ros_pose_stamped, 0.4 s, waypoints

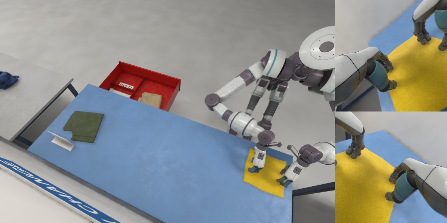R 747 -92 829, 3 0 -100, 100 1 3, 40, tips 21 28 153, 30 88 155, 6 88 155. L 752 95 828, 3 -1 -100, -98 17 -3, 40, tips 21 -28 153, 30 -89 155, 6 -88 155. Base. Camera 1254 -514 2011, -49 -22 -84, -39 92 -2
right_pose: {position: {x: 0.7473, y: -0.0918, z: 0.8291}, orientation: {x: 0.703, y: 0.712, z: 0.010, w: 0.010}}
right_gripper: {position: 0.0400}
right_thumb: {thumb_x: 0.0213, thumb_y: 0.0279, thumb_z: 0.1533}
right_index: {index_x: 0.0300, index_y: 0.0881, index_z: 0.1547}
right_middle: {middle_x: 0.0056, middle_y: 0.0885, middle_z: 0.1548}
left_pose: {position: {x: 0.7515, y: 0.0951, z: 0.8282}, orientation: {x: -0.642, y: 0.766, z: -0.011, w: 0.009}}
left_gripper: {position: 0.0401}
left_thumb: {thumb_x: 0.0213, thumb_y: -0.0280, thumb_z: 0.1531}
left_index: {index_x: 0.0301, index_y: -0.0885, index_z: 0.1547}
left_middle: {middle_x: 0.0059, middle_y: -0.0884, middle_z: 0.1547}
base: {forward: 0.0000, left: 0.0000, turn_left: 0.000}

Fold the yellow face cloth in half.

right_pose: {position: {x: 0.7471, y: -0.0919, z: 0.8250}, orientation: {x: 0.703, y: 0.712, z: 0.006, w: 0.008}}
right_thumb: {thumb_x: 0.0214, thumb_y: 0.0281, thumb_z: 0.1533}
right_index: {index_x: 0.0300, index_y: 0.0884, index_z: 0.1547}
right_middle: {middle_x: 0.0056, middle_y: 0.0886, middle_z: 0.1547}
left_pose: {position: {x: 0.7518, y: 0.0941, z: 0.8232}, orientation: {x: -0.642, y: 0.766, z: -0.011, w: 0.009}}
left_gripper: {position: 0.0404}
left_thumb: {thumb_x: 0.0215, thumb_y: -0.0279, thumb_z: 0.1532}
left_index: {index_x: 0.0302, index_y: -0.0886, index_z: 0.1547}
left_middle: {middle_x: 0.0059, middle_y: -0.0885, middle_z: 0.1546}
base: {forward: 0.0000, left: -0.0002, turn_left: 0.000}
